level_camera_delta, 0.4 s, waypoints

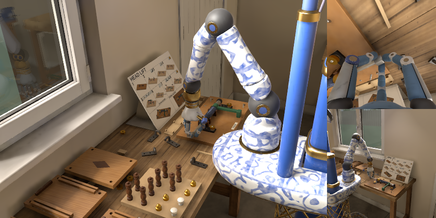R 89 842 1307, -1 100 0, -100 -1 -3, 18, tips 0 -19 146, 9 6 143, -18 11 146. Base. Camera 893, -2 47 88, 100 5 0

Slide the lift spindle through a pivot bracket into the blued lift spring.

R502500504500500500485t500508496i497499499m508489494 B500500500
